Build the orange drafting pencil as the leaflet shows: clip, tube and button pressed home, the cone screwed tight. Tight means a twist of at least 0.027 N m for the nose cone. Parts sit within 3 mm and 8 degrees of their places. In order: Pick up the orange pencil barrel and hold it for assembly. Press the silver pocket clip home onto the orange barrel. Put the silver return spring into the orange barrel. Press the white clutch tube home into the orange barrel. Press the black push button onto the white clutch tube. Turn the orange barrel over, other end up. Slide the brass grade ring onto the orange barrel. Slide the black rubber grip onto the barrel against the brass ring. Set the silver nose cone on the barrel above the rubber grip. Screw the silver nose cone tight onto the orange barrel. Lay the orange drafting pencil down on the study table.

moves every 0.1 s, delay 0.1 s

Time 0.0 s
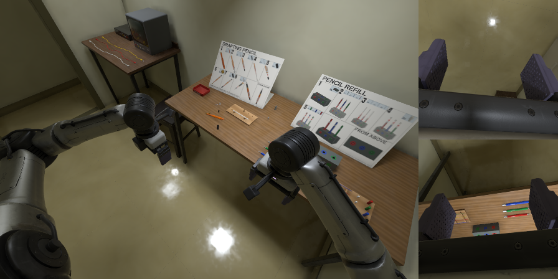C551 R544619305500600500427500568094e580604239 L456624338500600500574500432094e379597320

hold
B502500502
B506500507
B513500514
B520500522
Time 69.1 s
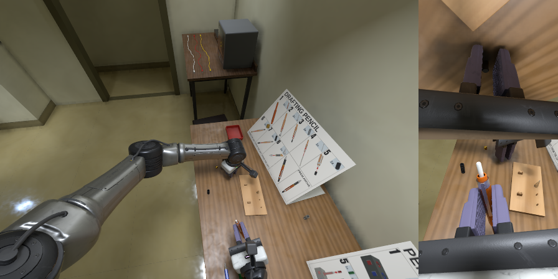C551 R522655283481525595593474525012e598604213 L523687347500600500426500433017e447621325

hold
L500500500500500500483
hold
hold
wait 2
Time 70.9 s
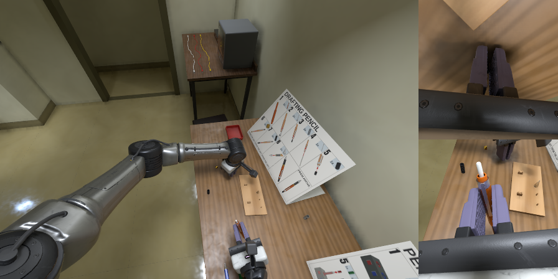C551 R523655283481525595593474525012e598604213 L523685347500600500426500433007e447621325

L500472496499497499500e492488508
L499466489498492498500
L498463480497486497500
L497461470496480496500
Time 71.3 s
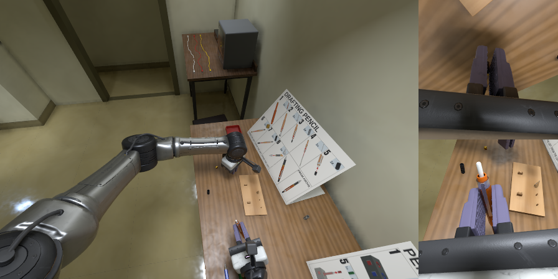C551 R523655283481525595593474525012e598604213 L523672344503600499433501426007e443616328

L497460463494476496500
L497460460493474495500
L497459459492473495500
L496459457491472496500
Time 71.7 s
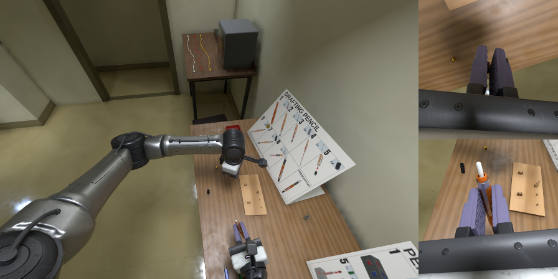C551 R523655283481525595593474525012e598604213 L522654328512599494464498407007e436615329

L496460455490471496500
L496467453489472496500
L496475452489473497500
L497485451489475498500
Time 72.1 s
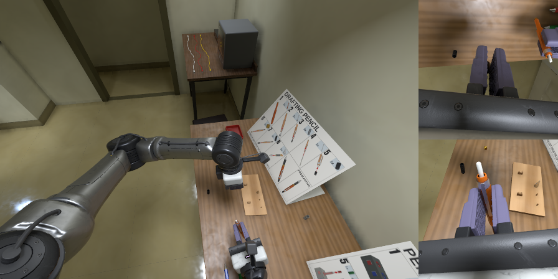C551 R523655283481525595593474525012e598604213 L520638308522597487505485401007e433617328

L498493453489477498500
L499502461491482498500
L500508472494488499500
L502511484497494500500e502509494
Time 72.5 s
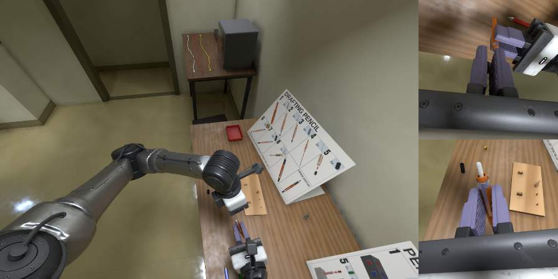C551 R523655283481525595593474525012e598604213 L519636289530594482534472410007e435624324

L504512492499498500500
L503509497
L502505499
hold
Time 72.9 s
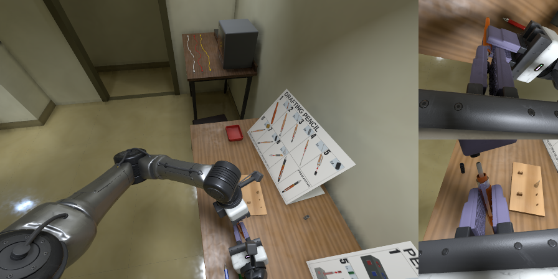C551 R523655283481525595593474525012e598604213 L521641286531593481537470412007e435627322

L500501500
hold
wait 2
L501501500
L501502500
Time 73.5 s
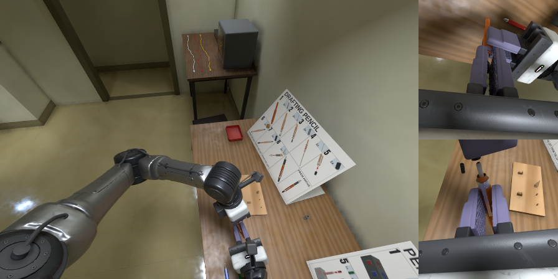C551 R523655283481525595593474525012e598604213 L521641286531593482537470412007e435627322

hold
L500501500
L500501500
L501502499
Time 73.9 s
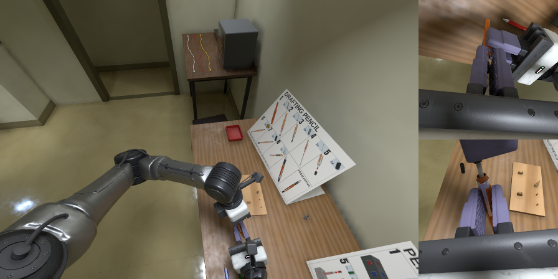C551 R523655283481525595593474525012e598604213 L521642286531593481537470412007e435627321

L501503499
L502504499
L502505499
L502506499
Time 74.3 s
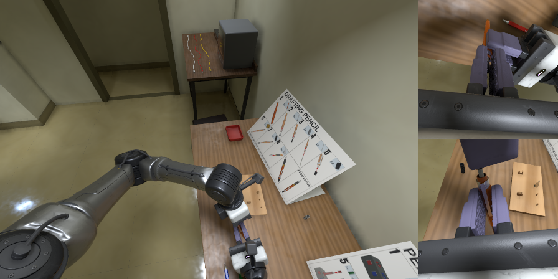C551 R523655283481525595593474525012e598604213 L522643286530593482537470412007e436628321

L501505499
L501505499
L502506499
L502506498
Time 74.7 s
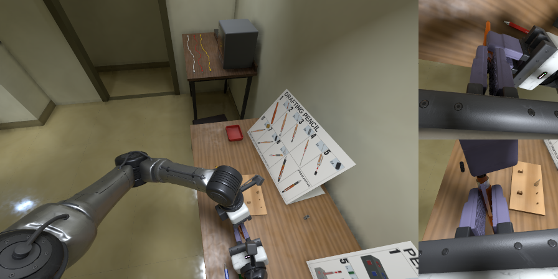C551 R523655283482526595593474525012e598604213 L522645285531593481537470412007e436629320

hold
L501505499
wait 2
L499500500
L498497501500499500515
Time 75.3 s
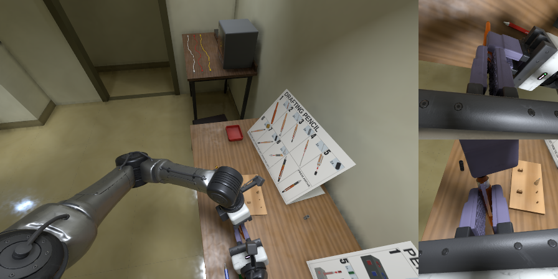C551 R523656283482526595593474525012e598604212 L522646285530593481537470412007e436629320

L499497501500499500507
hold
hold
hold
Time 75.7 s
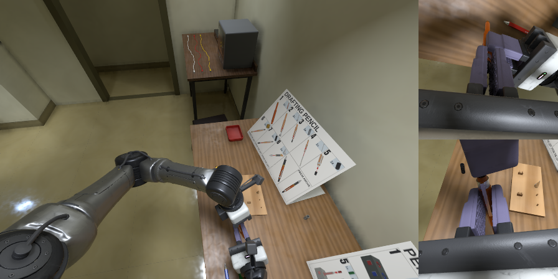C551 R522655283481525595593474525012e598604213 L522644285531593482538470412011e436629320

hold
L499499500
L498495501
L497490503
L495484507500502500500
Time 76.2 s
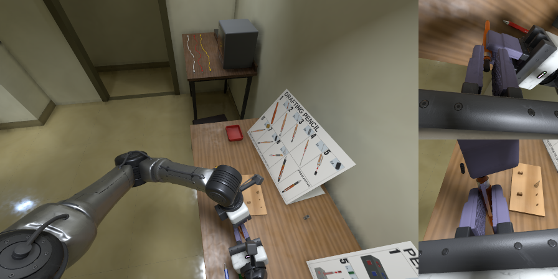C551 R523655283481525595593474525012e598604213 L522644285531593482538470412014e436628321

L493482511501504500500
L492485516503506500500
L493489520504508500508
L495494524505510501500
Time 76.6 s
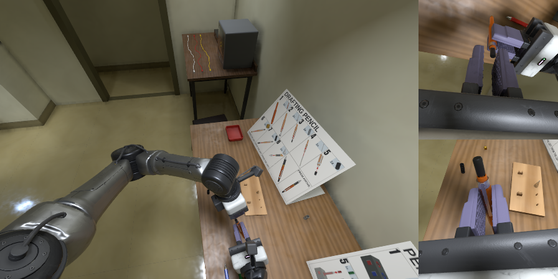C551 R523655283481525595593474525012e598604213 L519637290530594482533472410014e434624324

L496499526505512501500
L496502526505512501500
L497503526505512501500
R500499500499501504500 L497505525505512501500
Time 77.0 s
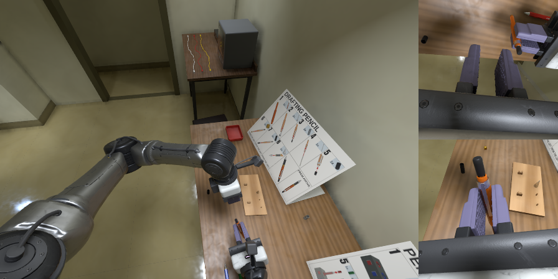C551 R523655283481525595593474525012e598604213 L517636301526595484517479404022e430618327

R501499500498502509500 L497509523505513501500
R502498500497504516500 L497512522505513501500
R503497500496506524500 L497515521505512501500
R504497500494508531500 L497516520505512501500
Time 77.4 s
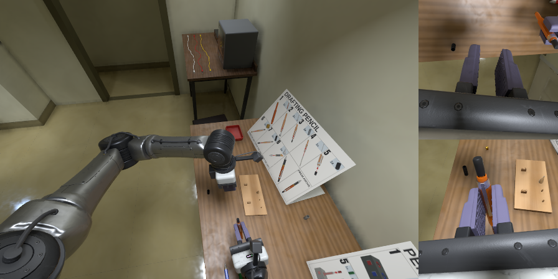C551 R523654283481525595597488522012e599606210 L515639312521597486498487401022e427615329

R504496500493509535500 L497517520505512501500
R504495501493509536500e501517478 L497516519504512502500
R504496501493509536500e500516479 L497515519504511502500
R505496500493510537500e498517478 L497516520504512501500
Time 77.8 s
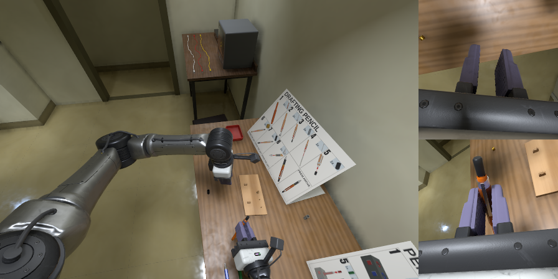C551 R524652284480526595591540508012e600613200 L514647320517598489479493402022e426614329

R504495500493510538500 L496517520504513501500
R504495500492510539500 L497517520504512502500
R505495501492510540500 L497517520504512502500
R505495501492510539500 L498516520503513502500
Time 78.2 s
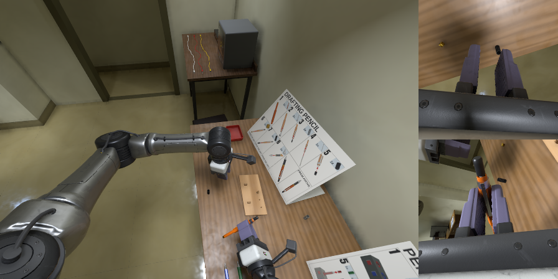C551 R526651284480526595560579491012e598621190 L512653328514599492463497407022e425614329

R504496500492510539500 L497517520503513502500
R504496500492510539500e492516484 L497517520503513502500
R504496500492510539500 L496517520503512502500
R505495501492510539500 L497516520503512502500
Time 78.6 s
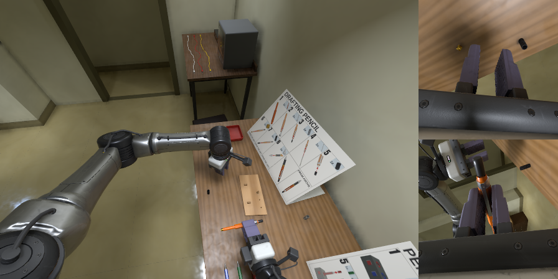C551 R528649284479526594494596473012e595629182 L511662338508599494444500417022e426614329

R505495501492510539500 L497516520503513503500
R505496501491510538500 L497516520503513503500
R504496501491510538500 L498517520503512502500
R504495501492509535500 L498516519502511502500
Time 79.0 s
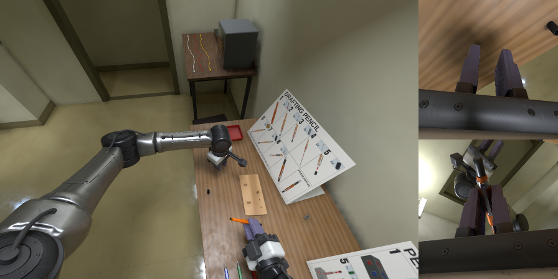C551 R531646285478526594438571466012e590636176 L509669347503600497429500430022e429614330

R503496500494508530500 L497513516502510502500
R502497500496506522500 L498509511502507501500
R501498500497504514500 L499505507501505501500
L500502504
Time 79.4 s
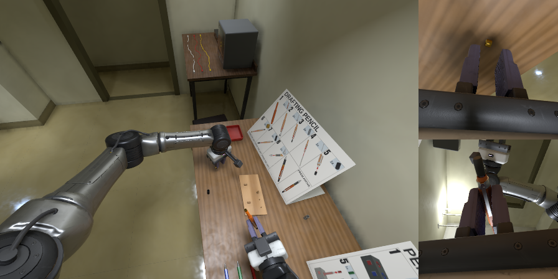C551 R532645285478525594410532470012e585641172 L508675354501600499419500441022e432614330

R500500500500500501500
L500500500
R500500500500500500500
L499500500500499500497
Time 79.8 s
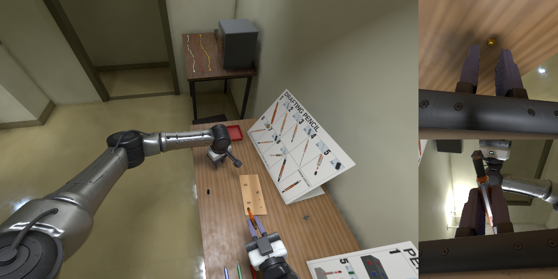C551 R532645285478525594408526471012e584642171 L508675355500600500418500443022e432614330

L500501500500496500500
L501501500500491500500
L501502500500483500500
L501503501500476500500
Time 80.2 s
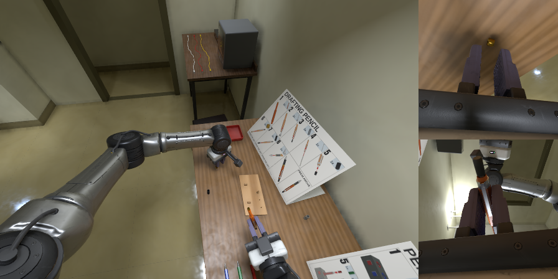C551 R532644285478525594408526471012e584642171 L508676355500600500422500438019e432615329

L501504501500470500500
L501504502500468500500
L502504502500468500500
L502503501500469500500
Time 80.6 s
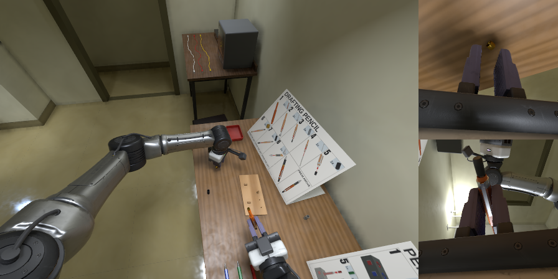C551 R532644285478525594408526471012e584642171 L509677356500600500455500411019e433617328

L501504501500470500500
L501504501500470500500e502503498
L501504501500470500500
L501503502500471500500
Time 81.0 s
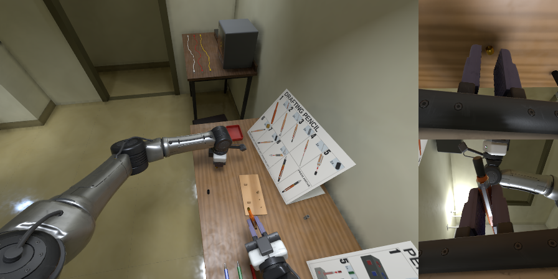C551 R532644285478525594408526471012e584642171 L509679356500600500501500400019e434620327

L501508501500474500500
L501512501500479500500
L501515500500487500500
L500516500500494500500
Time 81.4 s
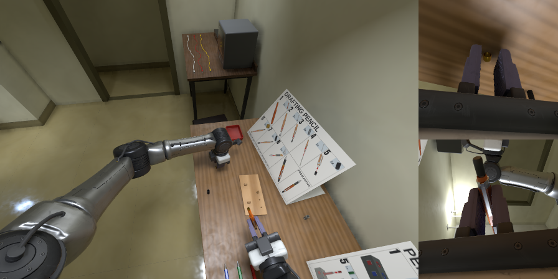C551 R532645285478525594408526471012e584642171 L510682357500600500539500408019e436623325

L500512500
L500506500500500500480
L500503500
hold
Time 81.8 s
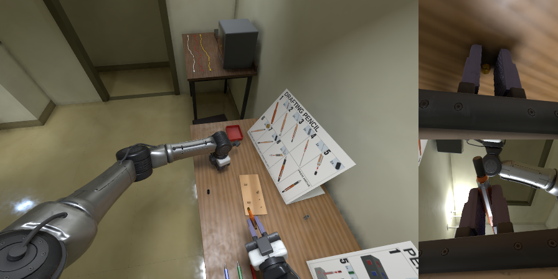C551 R532645285478525594408526471012e584642171 L510687357500600500544500410019e437625323

hold
hold
hold
hold
